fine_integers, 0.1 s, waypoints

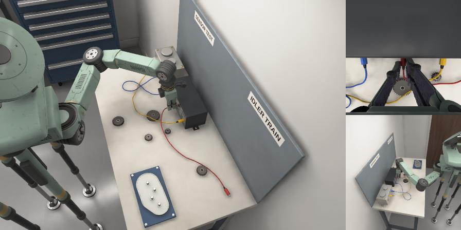R 700 68 60, 12 1 -99, 0 -100 -1, 13. Base. Camera 413 -673 1073, 22 54 -81, 94 -33 4
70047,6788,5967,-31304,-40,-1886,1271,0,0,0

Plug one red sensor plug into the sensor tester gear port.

71377,6807,5952,-31354,-112,-2299,0,19,27,0
